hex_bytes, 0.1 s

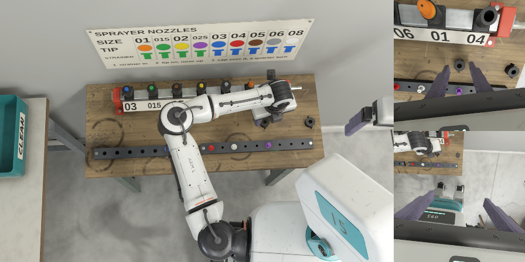R 394 905 230, 0 100 0, 100 0 -6, 128. L 215 1357 386, 0 100 0, 96 0 27, 50. Base. Camera 1399, -1 97 25, 100 1 0

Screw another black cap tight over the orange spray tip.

8008008008008008000008008008008008008009C8800800800
